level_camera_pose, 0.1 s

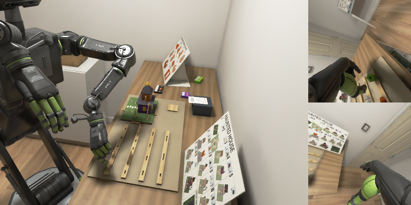R -254 378 526, 0 100 0, 83 0 -56, 96, tips 15 -12 123, 21 106 124, 4 106 125, -13 107 122, -28 104 102. L -150 718 735, 48 87 -4, 8 0 100, 24, tips 15 -20 125, 15 -74 126, 6 -44 74, -10 -40 66, -21 -39 59. Base. Camera 806, 3 52 86, 100 -7 0
R436595382500600500583500444096t500500500i500500500m500500500r500500500l500500500 L463680434548587496508500600024t500500500i500500500m500500500r500500500l500500500 B500500500

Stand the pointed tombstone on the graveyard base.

R437595382500600500583500444096 L462686433549587493514500599024m500500499l500500499
